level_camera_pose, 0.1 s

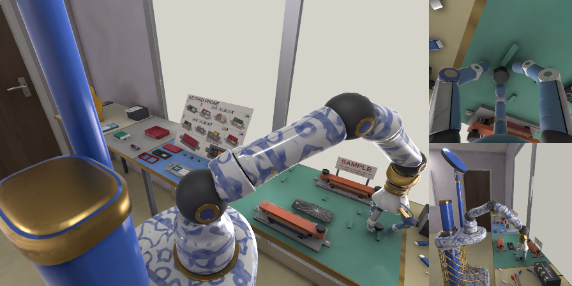R 526 604 512, 0 100 -1, -80 0 60, 44, tips 0 -30 146, 26 15 147, -26 15 147. Base. Camera 623, -1 48 88, 100 3 0
R632651378500600499420500560044t500500500i500500500m500500500 B500500500

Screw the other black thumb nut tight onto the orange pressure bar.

R632651378500600499420500560036t500504500i496497500m505497500
